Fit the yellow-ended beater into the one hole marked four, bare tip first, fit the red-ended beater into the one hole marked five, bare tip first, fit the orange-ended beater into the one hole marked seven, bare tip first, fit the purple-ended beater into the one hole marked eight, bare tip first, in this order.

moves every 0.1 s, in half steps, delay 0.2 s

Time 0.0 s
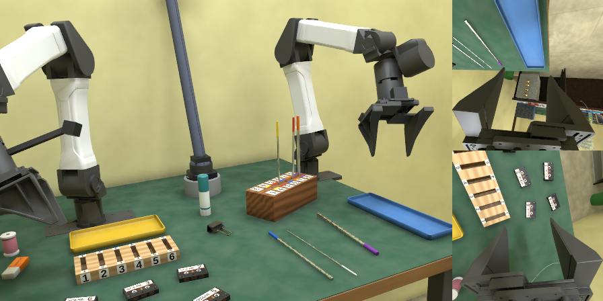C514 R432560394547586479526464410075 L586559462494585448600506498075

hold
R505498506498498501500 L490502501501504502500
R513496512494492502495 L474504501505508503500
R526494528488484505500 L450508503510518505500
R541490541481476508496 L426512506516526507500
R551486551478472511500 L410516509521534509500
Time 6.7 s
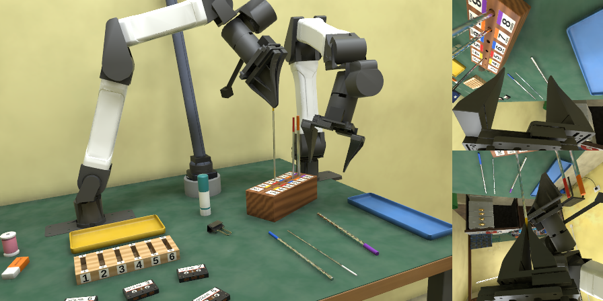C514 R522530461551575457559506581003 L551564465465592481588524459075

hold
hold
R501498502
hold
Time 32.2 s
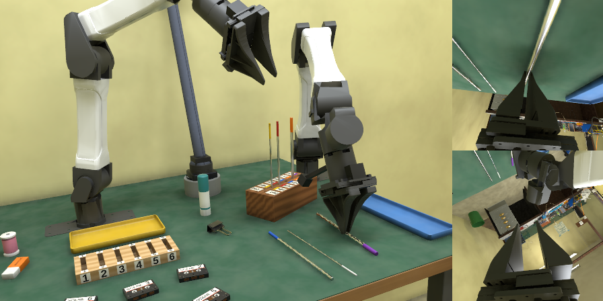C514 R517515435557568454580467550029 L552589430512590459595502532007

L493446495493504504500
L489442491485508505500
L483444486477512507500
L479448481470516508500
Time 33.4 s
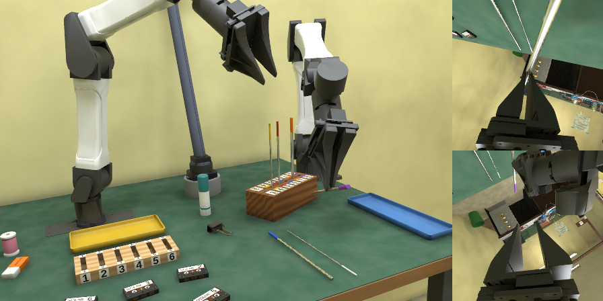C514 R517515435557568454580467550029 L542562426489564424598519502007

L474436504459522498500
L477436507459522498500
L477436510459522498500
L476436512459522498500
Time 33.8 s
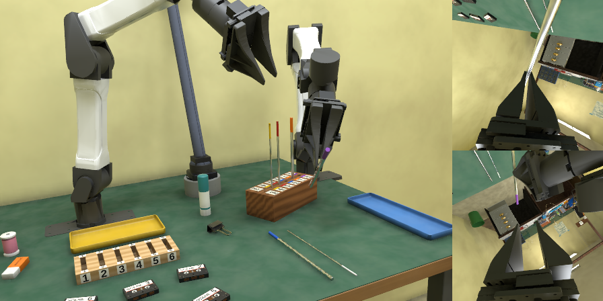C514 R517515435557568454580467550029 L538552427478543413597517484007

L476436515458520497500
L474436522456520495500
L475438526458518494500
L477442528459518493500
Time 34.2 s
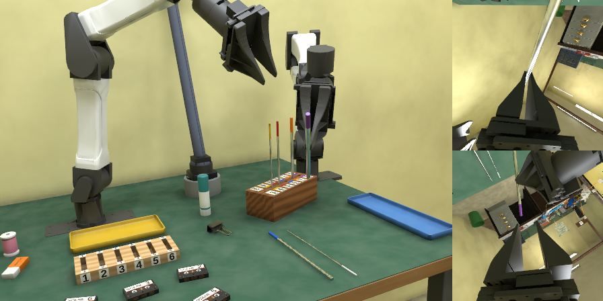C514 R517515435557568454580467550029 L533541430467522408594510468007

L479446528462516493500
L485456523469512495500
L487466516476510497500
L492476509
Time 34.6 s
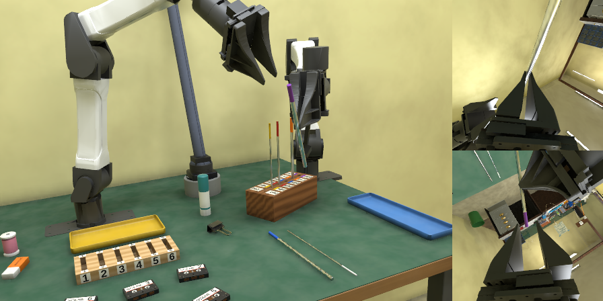C514 R517515435557568454580467550029 L530532435458503410590498457007

hold
hold
hold
R505504493503500500497
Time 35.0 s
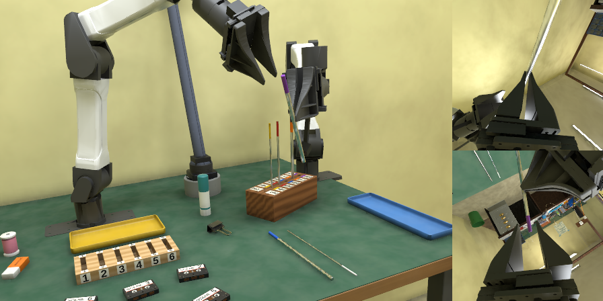C514 R517515435557568454580467550029 L529530437455498411589495455007

R511508485503500500495
R520510477504500502500
R526512469
R527510467503498500500
R524508469
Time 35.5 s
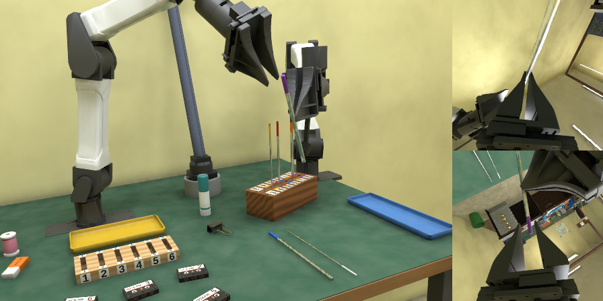C514 R520516432556570455581467549024 L529530437455498411589495455007

R520504475502498499500
R517504480
hold
R506500495
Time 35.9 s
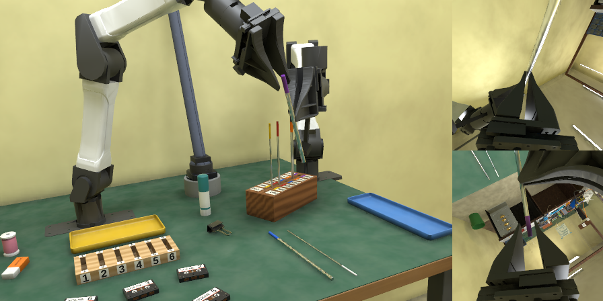C514 R523518427556570456580467549024 L529530437455498411589495455007

hold
hold
R506498500500500497476
R507496502
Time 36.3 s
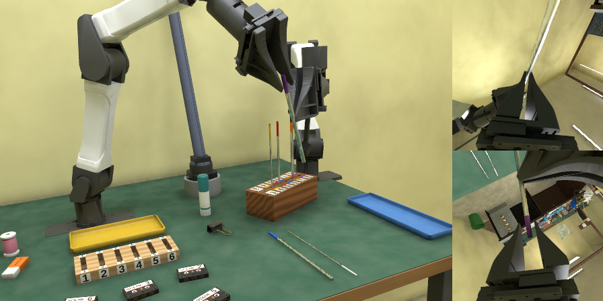C514 R524518425556571456581467549024 L529530437455498411589495455007

R506498500
R504498499500500500500
hold
hold
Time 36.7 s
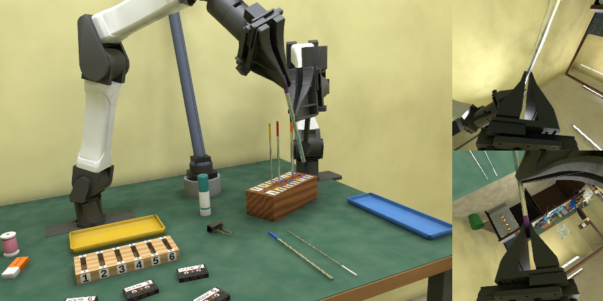C514 R524518426556570456580466549007 L529530437455498411589495455007

hold
hold
L499492498494500500515
hold
L500492500
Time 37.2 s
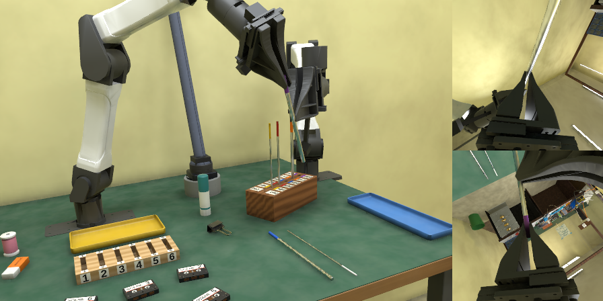C514 R524518426556571457580467549007 L529530437455498411589495455009

hold
L501494504499500498503
L506492510
L511490522500500497505
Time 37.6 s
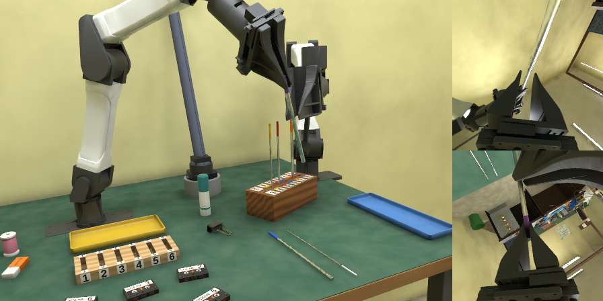C514 R524518426556571457580467549007 L528529437455496411589495455025

L517488533502502496500
L524498537509502492506
L534514537518502484500
R505498506499498498500 L540530534527504479506
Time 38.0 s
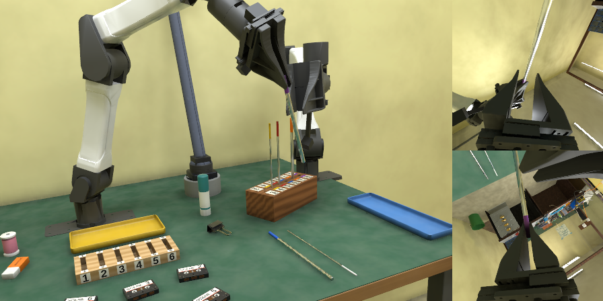C514 R524518426556571457580467549007 L531527442455497411589493455036

R509500516494492500500 L543540532532504476500
R517504535487484500500 L543542529535504476507
R528504558479476500500 L546544529536504474500
R537502574476470500500 L547544531536504474506
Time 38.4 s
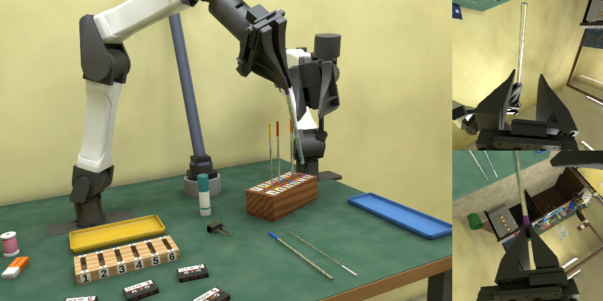C514 R525519429557570457578469554007 L540534448455522414587489452049

R538504581474468501500 L547544533536506474500
R537506584472466501500 L546542535536506474506
R536508585472466501500 L544540530536504474500
R534506586472466501500 L546540529536504474506
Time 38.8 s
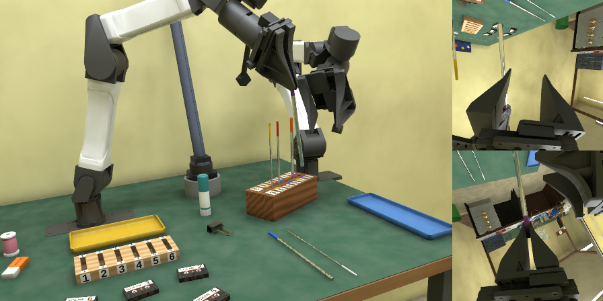C514 R531521442563566459567479571007 L548541453458546422584487447061

R536506588473468502500 L547542531536504474500
R537508587473468502500 L549542532536504474506
R537508584473466502500 L550542531535504473500
R538506581477466501500 L545536528532504476500
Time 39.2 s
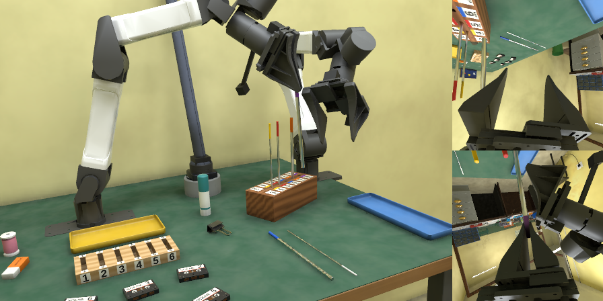C514 R537523459570561463550495587007 L556549459466569436580486442073

R534506574483466502500 L535528523524502482500
R528508563493464504500 L523518515515502490500
R519508553502462506500 L512508508508502493500
R511510541510466505500 L504502505
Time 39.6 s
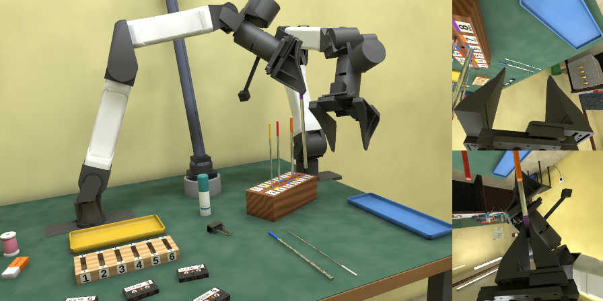C514 R542525473576559472529508595007 L564555463475583451577486438073

R500514531510474505500 L503500503502500499500
R496516520508482503500
R495510510
R498502504
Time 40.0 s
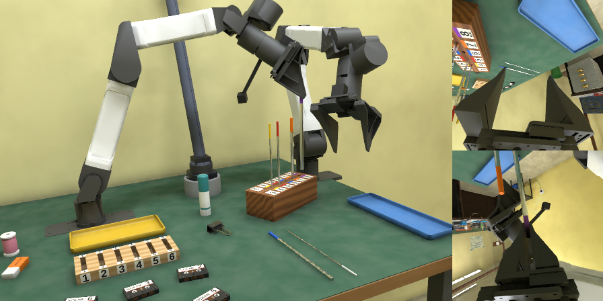C514 R543529481576564491509504600007 L565556464476585452577486437073

hold
R503494500
hold
hold
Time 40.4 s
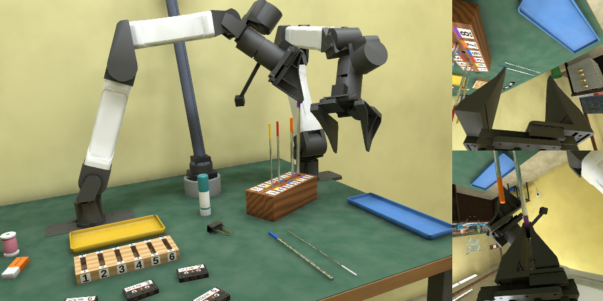C514 R542531481576565493506503600007 L565556464476585452577486438073

R509492498
R510494494
hold
R509498498
hold
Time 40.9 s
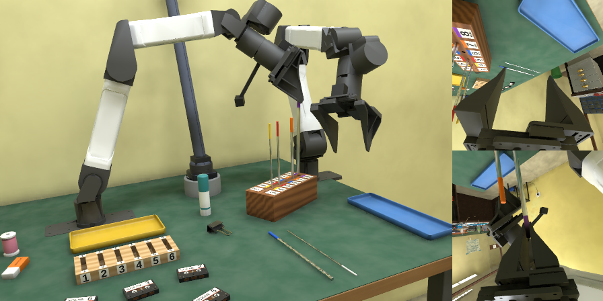C514 R542531481576565493506503600007 L565556464476585452577486438073

R507500502
hold
R504498502
R504498502
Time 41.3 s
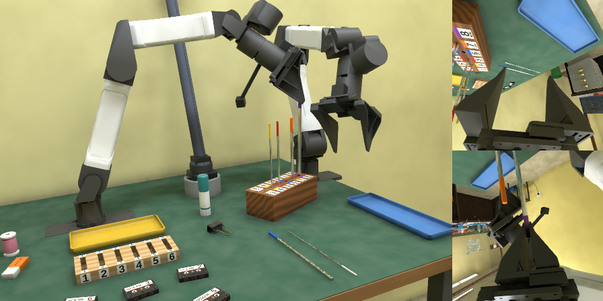C514 R542531480576565493507503600007 L565556464476585452577486438073

R506498500
R506496500
hold
R504496502
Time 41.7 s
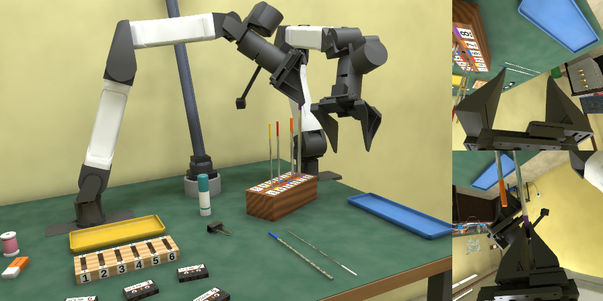C514 R542532480576565493507503600007 L565556464476585452577486438073

R504498502
R506500500
R506502500
hold
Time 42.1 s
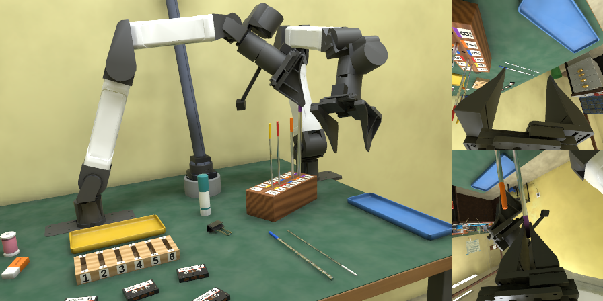C514 R542533480576565493506503600007 L565556464476585452577486438073

hold
hold
R503494500
R500498500500500494500
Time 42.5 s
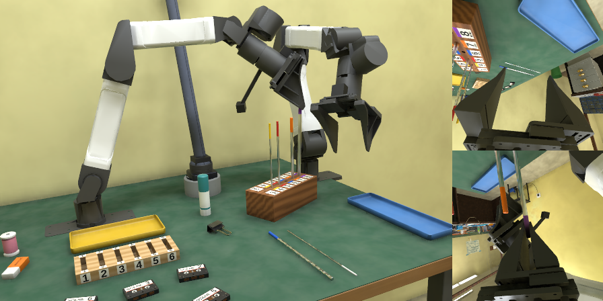C514 R542535480576565493506503600007 L565556464476585452577486438073

R497506500500502494500
R493512498499504493500
R495524497499506496500
R495536497499506496500
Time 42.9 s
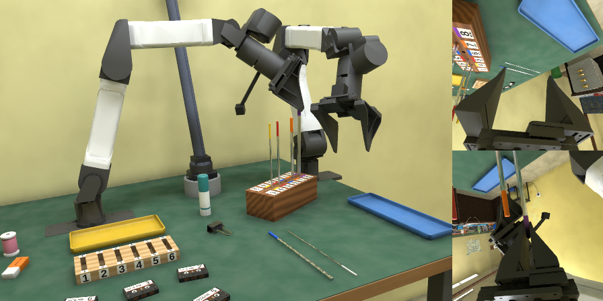C514 R542536481577564493507502600007 L565556464476585452577486438073

R497540497499506498500
R497536497499506498500
R500524497
R500516497
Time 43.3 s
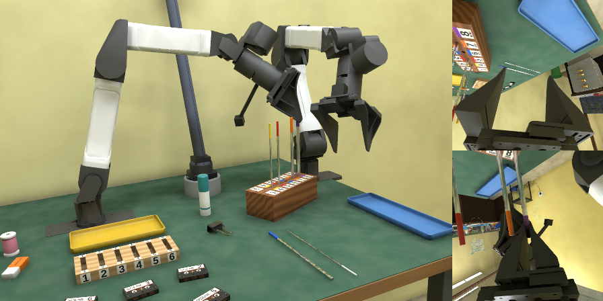C514 R541544481577563491510502599007 L565556464477585452577486438073

R499512498
hold
hold
R494514500
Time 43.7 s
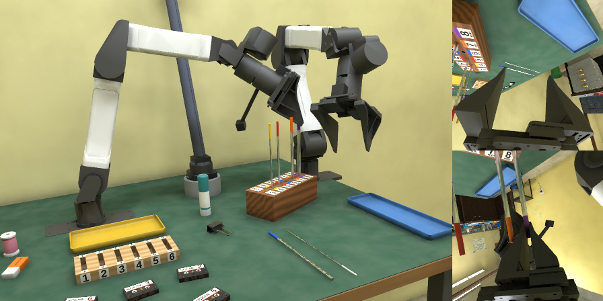C514 R542545481578561490511502599007 L565556464477585452577486438073

R496516501498500501500
R496520501500500500500
R494524502
hold
hold
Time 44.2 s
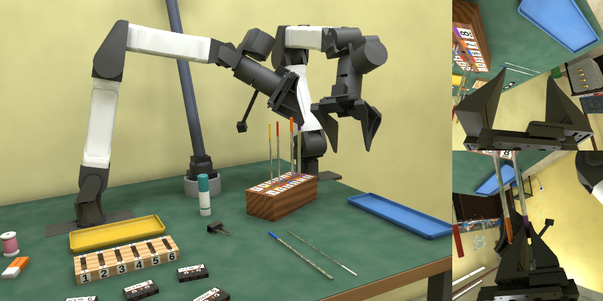C514 R542545481580558489512502599007 L565556464477585452577486438073

hold
R489516502 L507502496499498498500
R490510503499498508510 L515502493497496500500
R490510503 L519502489496496501500
L519500489496496501500
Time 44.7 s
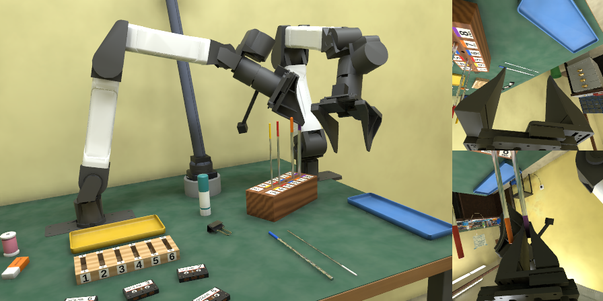C514 R542545481581558489512502599007 L566556463477584451578486439073

R490502503 L513498491496498501500
R485496505
R475488505501500502500
R467478507 L502498496
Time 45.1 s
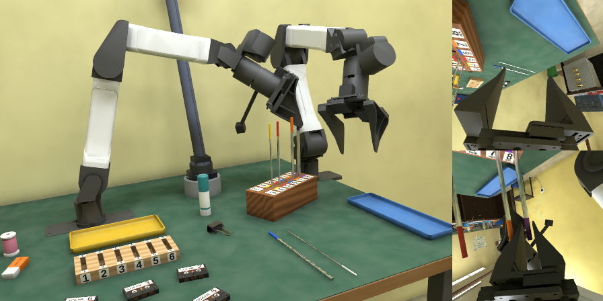C514 R541546481579560489512503599017 L569556462478584450579485441073

R461470504503500503500
R462462501505500503506
R462448496511502507500
R465434490516504510505
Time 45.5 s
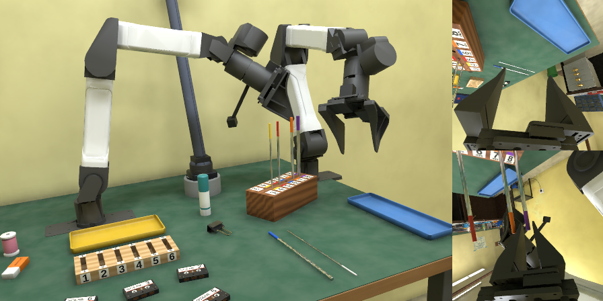C514 R535541482579561490511502599017 L569556462478584450579485441073

R467426489522504513500
R469424485523502515500
R475440490520502512500
R484460493513502510500
